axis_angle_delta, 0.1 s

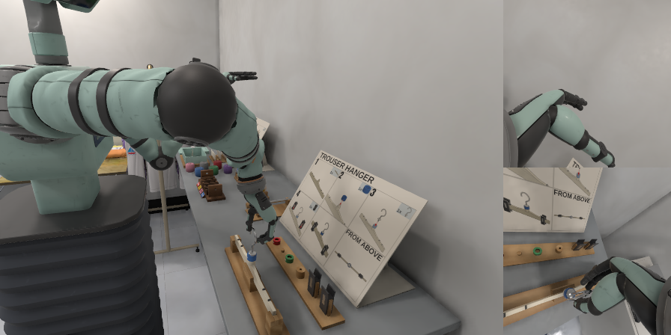R 412 -216 166, -21 29 -93, 55 -75 -36, 23, tips 10 21 104, 18 56 105, 4 57 105. L 490 177 508, 64 -77 5, -76 -64 -10, 81, tips 13 10 103, 18 -89 104, 3 -89 105. Base. Camera 233 -756 539, 27 90 -34, 96 -28 2

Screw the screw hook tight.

right position: -0.3 0.3 0.0; rotation: 0.05 0.08 1.00 12.0; gripper: 3.3; thumb: 1.0 -0.4 0.0; index: 0.0 0.7 0.0; middle: -0.1 0.6 0.0
left position: 0.0 0.0 0.0; rotation: 0.18 -0.98 0.05 0.1
base: 0.0 0.0 0.0
